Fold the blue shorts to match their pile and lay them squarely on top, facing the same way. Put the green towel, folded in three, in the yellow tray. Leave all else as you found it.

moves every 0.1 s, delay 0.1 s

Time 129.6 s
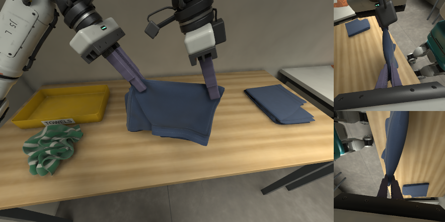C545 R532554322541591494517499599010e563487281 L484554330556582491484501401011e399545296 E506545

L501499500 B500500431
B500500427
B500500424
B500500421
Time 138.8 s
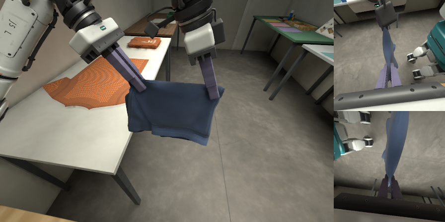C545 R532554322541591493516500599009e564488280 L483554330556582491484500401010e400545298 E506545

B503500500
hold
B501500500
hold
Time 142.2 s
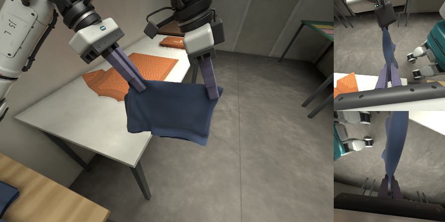C545 R532554322541591493517500599009e564488280 L483554330556582491484500401010e400545298 E506545

R500500499500499500500 B500500565
L499499500500499500500 B500500569
B500500572
B500500574
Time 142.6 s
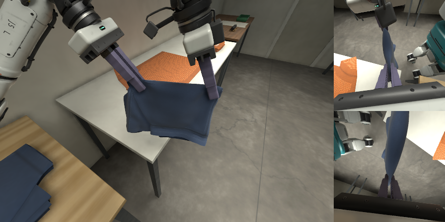C545 R532554322541591493516500599009e564488280 L483554330556582491484500401010e400545298 E506545

B500500577
R500499500 B500500579
B500500581
B500500582
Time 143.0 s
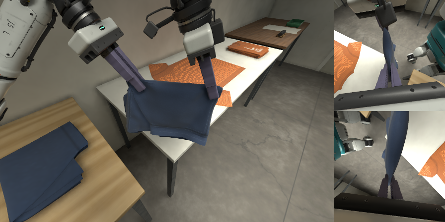C545 R532554322541591493516500599009e564488280 L483554330556582491484500401010e400545298 E506545

R500500500 B500500583
B500500584
B500500584
B500500583
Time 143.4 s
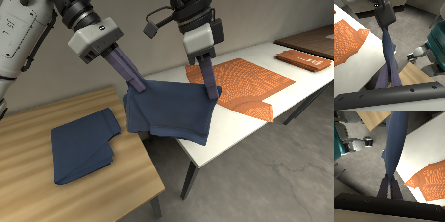C545 R532554322541591493516500599009e561488282 L483554330556582491484500401010e397545295 E506545

B500500582
B500500581
B500500579
B500500577
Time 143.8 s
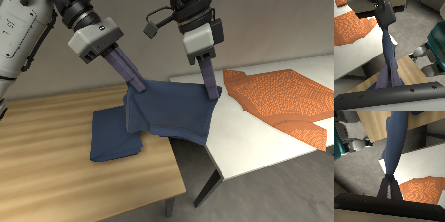C545 R532554322541591493516500599009e564488280 L483554330556582491484500401010e400545298 E506545

B500500575
B500500572
B500500568
B500500564
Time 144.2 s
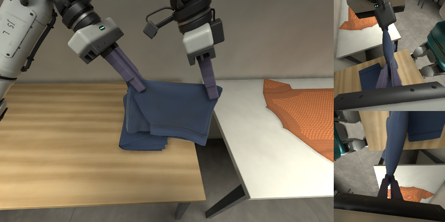C545 R532554322541591493516500599009e562488282 L483554330556582491484500401010e398545295 E506545

B500500561
B500500557
L500500500 B500500552
B500500546
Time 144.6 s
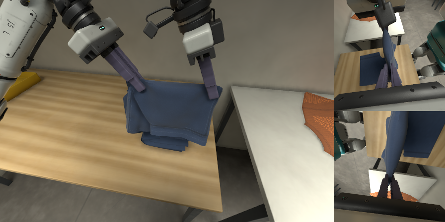C545 R532554322541591493516500599009e564488280 L483554330556582491484500401010e400545298 E506545

B500500541
R501500499 B500500536
B500500531
L501499500 B500500525
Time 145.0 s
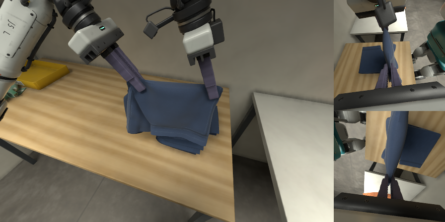C545 R532554322541591493516500599009e564488280 L483554330556582491484500401010e400545298 E506545

B500500519
B500500513
R501499500 L501500500 B500500507
hold
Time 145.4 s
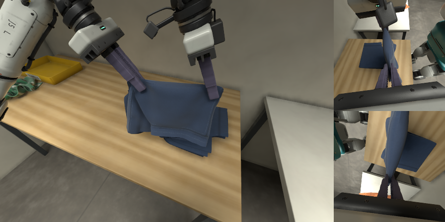C545 R532554322541591493516500599009e564488280 L483554330556582491484500401010e400545298 E506545

R501500500
hold
hold
hold
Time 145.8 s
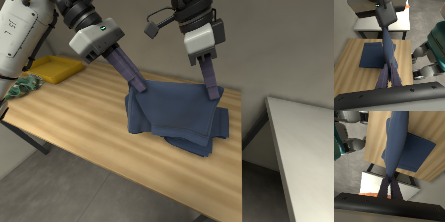C545 R532554322540591493516500599009e564488280 L484554330556582491484500401010e400545298 E506545

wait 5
R505499505499497500500 L504500500499497500500
R511500510499494500500 L510500499499494500500
R517500516498491500500 L516500499498491500500
R520500520498488499500 L519499498497489499500
